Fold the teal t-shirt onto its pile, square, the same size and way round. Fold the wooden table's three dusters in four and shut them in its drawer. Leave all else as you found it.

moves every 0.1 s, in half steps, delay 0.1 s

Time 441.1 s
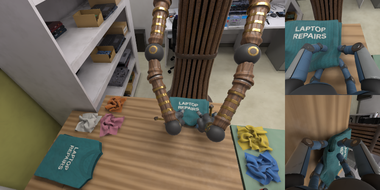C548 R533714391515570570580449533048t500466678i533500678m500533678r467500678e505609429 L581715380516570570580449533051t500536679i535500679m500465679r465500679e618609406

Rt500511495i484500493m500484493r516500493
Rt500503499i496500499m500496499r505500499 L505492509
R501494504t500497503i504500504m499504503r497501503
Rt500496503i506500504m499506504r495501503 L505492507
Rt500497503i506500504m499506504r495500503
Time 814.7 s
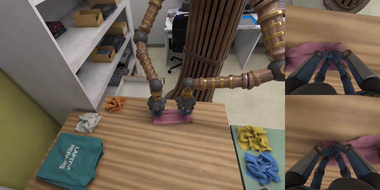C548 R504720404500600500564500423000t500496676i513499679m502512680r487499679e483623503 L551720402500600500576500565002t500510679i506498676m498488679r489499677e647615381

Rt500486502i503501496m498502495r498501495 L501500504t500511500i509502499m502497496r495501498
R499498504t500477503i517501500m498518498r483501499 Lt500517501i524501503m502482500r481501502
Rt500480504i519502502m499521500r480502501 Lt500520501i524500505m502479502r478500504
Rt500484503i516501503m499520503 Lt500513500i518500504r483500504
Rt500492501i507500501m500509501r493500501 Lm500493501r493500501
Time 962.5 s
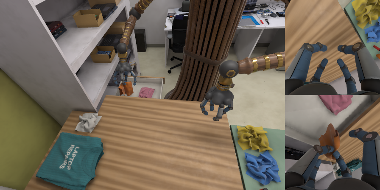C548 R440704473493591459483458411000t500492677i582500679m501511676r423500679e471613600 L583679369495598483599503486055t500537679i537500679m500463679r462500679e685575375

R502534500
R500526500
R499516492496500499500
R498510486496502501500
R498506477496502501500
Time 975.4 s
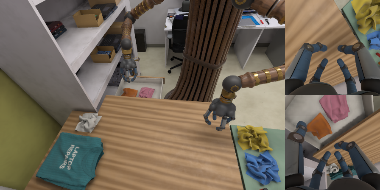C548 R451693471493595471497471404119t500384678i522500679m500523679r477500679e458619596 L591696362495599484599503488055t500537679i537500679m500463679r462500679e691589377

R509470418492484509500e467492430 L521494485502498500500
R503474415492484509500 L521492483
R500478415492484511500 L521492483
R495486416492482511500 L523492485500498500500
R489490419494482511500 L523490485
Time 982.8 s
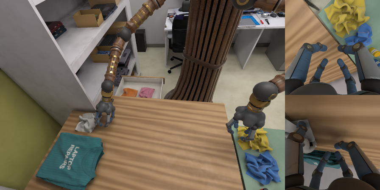C548 R407715384474584452557474422119t500384678i522500679m500523679r478500679e453615510 L612689343495599487600504495055t500537679i537500679m500463679r462500679e704574385

hold
hold
R502502502
R508502499
R517500497
R521500495496498497500t500501500
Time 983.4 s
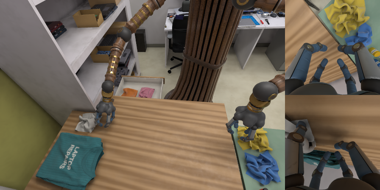C548 R408715383473584453557474422120t500383677i522500679m500523679r478500679e454615510 L612689343495599487600504495055t500537679i537500679m500463679r462500679e704574385

R523502494
R525502494
R528502492
R528502490498498498500
R530502491
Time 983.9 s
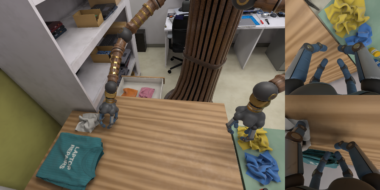C548 R414715381474584452558474423121t500383677i522500679m500523679r478500679e455616509 L612689343495599487600504495055t500537679i537500679m500463679r462500679e704574385

R530500491
R532500491
R534502489496498497500
R534502489
R534500491
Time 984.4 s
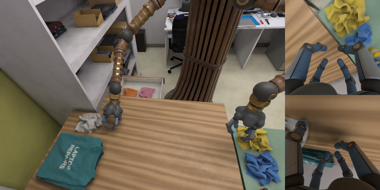C548 R422715377474584452560475424121t500383677i522500679m500523679r478500679e456618508 L612689343495599487600504495055t500537679i537500679m500463679r462500679e704574385

R536502492497498495500
R536502492
R536502492
R536502492496498497500
R536502492
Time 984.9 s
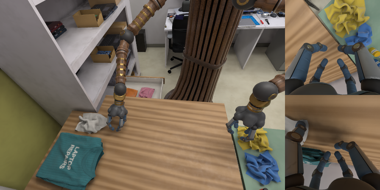C548 R431715374475584452561474425121t500383677i522500679m500523679r478500679e458619506 L612689343495599487600504495055t500537679i537500679m500463679r462500679e704574385

R536502492
R538502492497498495500
R536500492
R534502491
R534502493496498497500
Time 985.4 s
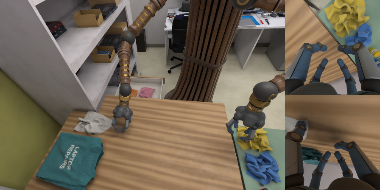C548 R440715371476584451562474426121t500382677i522500679m500523679r478500679e460620505 L612689343495599487600504495055t500537679i537500679m500463679r462500679e704574385

R534500493
R532500493
R532502493497498495500
R532502493
R529502495
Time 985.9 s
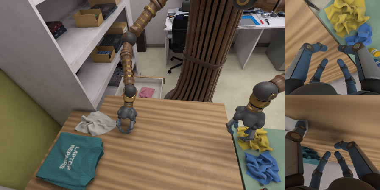C548 R448715369477584451563474427121t500382677i522500679m500523679r478500679e462622503 L612689343495599487600504495055t500537679i537500679m500463679r462500679e704574385

R527502496 L500498502
R525502496
R523502496496498497500
R521502495
R514502498
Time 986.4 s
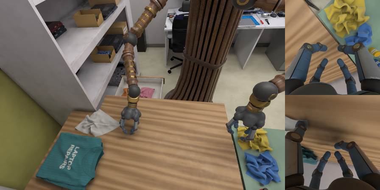C548 R454715367477584450564475428121t500382677i522500679m500523679r478500679e463623501 L612689343495599487600504495055t500537679i537500679m500463679r462500679e704574385

hold
hold
hold
R508502501497500495500
R518500499
R529500497497500495500
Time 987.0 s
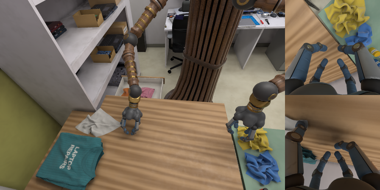C548 R456715367478584450565475428121t500382677i522500679m500523679r478500679e464623501 L612689343495599487600504495055t500537679i537500679m500463679r462500679e704574385

R533500497497498495500
R535500498
R537502496
R539502496497498495500
R541500498
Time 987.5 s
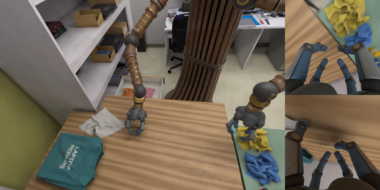C548 R465715365479584450565474429121t500382677i522500679m500523679r478500679e466625500 L612689343495599487600504495055t500537679i537500679m500463679r462500679e704574385

R541500498
R543500497497498495500
R543500497
R545500497496498497500
R547500497496498497500
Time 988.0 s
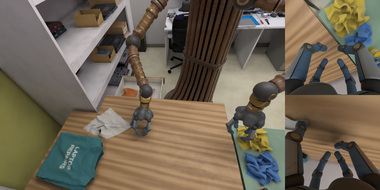C548 R476715363481584449567473430121t500383677i522500679m500523679r478500679e469626498 L612689343495599487600504495055t500537679i537500679m500463679r462500679e704574385

R549498498497498495500
R549500500497498495500
R549500500499498496500
R551500498499498496500
R551500498497498495500
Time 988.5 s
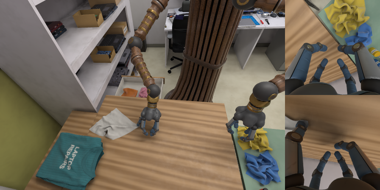C548 R489715362483584449568473432120t500383677i522500679m500523679r478500679e472629496 L612689343495599487600504495055t500537679i537500679m500463679r462500679e704574385

R551498500496498497500
R553500500496496497500
R553500500
R552500502
R552500504498498498500
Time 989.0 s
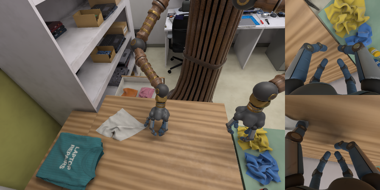C548 R503714362484584448570472434120t500383677i522500679m500523679r478500679e476631494 L612689343495599487600504495055t500537679i537500679m500463679r462500679e704574385

R554500505
R554500505
R554500507498498498500
R554500507
R552500506498498498500
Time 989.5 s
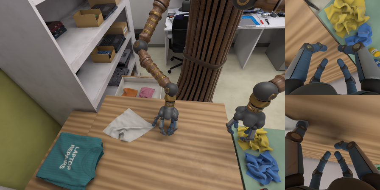C548 R517714362485584447571472435120t500383677i522500679m500523679r478500679e481633491 L612689343495599487600504495055t500537679i537500679m500463679r462500679e704574385

R554498507
R551498508497498495500
R549500508
R551500508498498498500
R551500508
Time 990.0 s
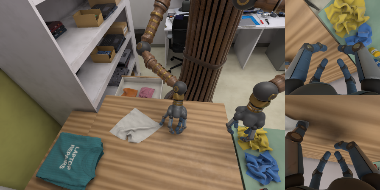C548 R531714363487584447572471437120t500383677i522500679m500523679r478500679e486636489 L612689343495599487600504495055t500537679i537500679m500463679r462500679e704574385

R549500508
R549500508498498498500
R547498510
R545498509
R545500509
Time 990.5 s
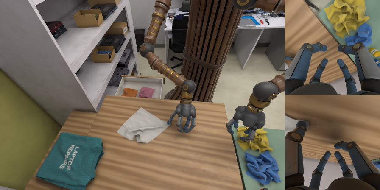C548 R544714365488584447573471438120t500384677i522500679m500523679r478500679e492638487 L612689343495599487600504495055t500537679i537500679m500463679r462500679e704574385

R545500509498498498500
R543500511
R541498511
R539498508
R537500508498500498500
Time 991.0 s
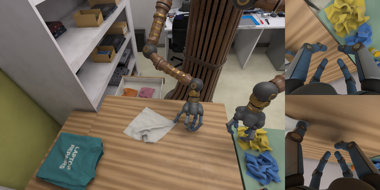C548 R556714367488584447574471439120t500384677i522500679m500523679r478500679e498639485 L612689343495599487600504495055t500537679i537500679m500463679r462500679e704574385

R537500510
R535500510498498498500
R533500509
R531498509
R529500509
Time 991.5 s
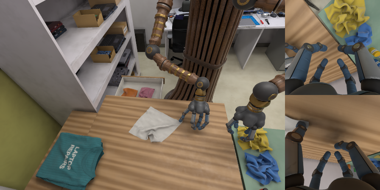C548 R566714369489584446574471440120t500384677i522500679m500523679r478500679e503640483 L612689343495599487600504495055t500537679i537500679m500463679r462500679e704574385

R521500507
R509500506
hold
hold
R500494502 L500494502
R500482502e500482498 L500482502e498486498
